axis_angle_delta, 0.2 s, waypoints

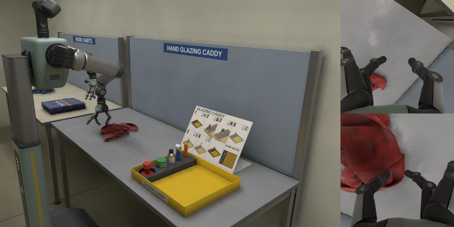R 416 75 77, 0 0 -100, -85 53 0, 33, tips 0 -26 145, 23 103 129, 0 24 146, -23 103 129. L 539 402 201, 17 0 -99, 93 33 16, 50, tips 0 35 145, 23 -101 131, 0 -33 147, -23 -101 131. Base. Camera -455 -1751 772, 61 74 -30, 77 -63 1

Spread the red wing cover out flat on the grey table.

right position: -0.2 0.0 -0.2; rotation: -0.03 0.03 1.00 2.0; gripper: 3.2; thumb: 0.0 0.1 0.0; index: 0.0 0.1 0.0; middle: 0.0 -0.1 0.0; ring: 0.0 0.0 0.0
left position: -0.1 0.1 0.0; rotation: -0.54 0.28 -0.79 0.5; thumb: 0.0 0.0 0.0; index: 0.0 -0.2 -0.2; middle: 0.0 -0.1 0.0; ring: 0.0 -0.2 -0.2
base: 0.0 0.0 0.0
